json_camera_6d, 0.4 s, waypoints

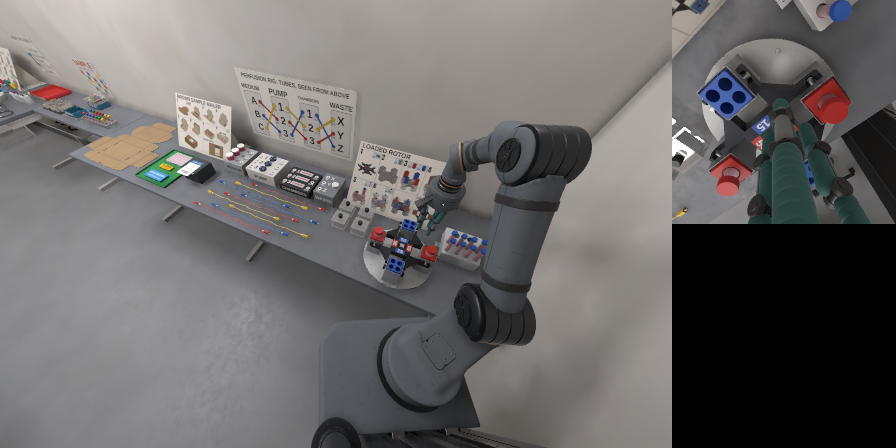R 324 12 807, -1 62 79, 92 31 -23, 29. Base. Camera 1632, 0 -61 -79
{"arm": {"position": [0.324, 0.012, 0.807], "rotation": [0.383, -0.724, 0.574, 0.924, 0.310, -0.225], "gripper": 0.029}, "base": [0.000, 0.000, 0.000]}

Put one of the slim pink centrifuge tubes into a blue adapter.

{"arm": {"position": [0.444, 0.041, 0.821], "rotation": [0.542, -0.666, 0.513, 0.840, 0.430, -0.330], "gripper": 0.029}, "base": [0.000, 0.000, 0.000]}
